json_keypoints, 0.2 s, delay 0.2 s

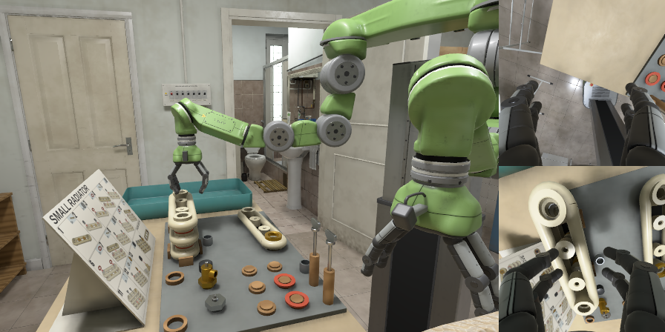R 481 -489 181, 1 0 -100, -84 54 0, 67, tips 18 -42 147, 18 41 147, -18 40 147, -18 -40 147. L 460 252 210, 0 0 -100, 0 -100 0, 126, tips 18 74 147, 18 -74 147, -18 -74 147, -18 74 147. Base. Camera 849 405 458, -55 -81 -21, -82 57 -2
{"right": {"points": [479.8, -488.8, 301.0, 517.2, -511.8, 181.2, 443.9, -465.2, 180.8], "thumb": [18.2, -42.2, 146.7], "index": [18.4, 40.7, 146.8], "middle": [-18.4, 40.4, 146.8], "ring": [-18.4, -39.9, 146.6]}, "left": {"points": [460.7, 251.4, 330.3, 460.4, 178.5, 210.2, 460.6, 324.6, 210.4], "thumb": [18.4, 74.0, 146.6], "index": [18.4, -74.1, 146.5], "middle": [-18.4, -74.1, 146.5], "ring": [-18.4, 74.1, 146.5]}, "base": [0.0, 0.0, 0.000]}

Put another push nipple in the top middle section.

{"right": {"points": [441.2, -450.4, 290.5, 456.1, -478.1, 170.3, 425.3, -422.0, 170.6], "thumb": [18.2, -31.2, 146.2], "index": [18.4, 27.2, 145.8], "middle": [-18.4, 26.9, 145.8], "ring": [-18.4, -26.9, 145.6]}, "left": {"points": [460.2, 251.7, 330.5, 460.1, 178.8, 210.4, 460.2, 324.9, 210.5]}, "base": [-0.2, -0.2, 0.000]}
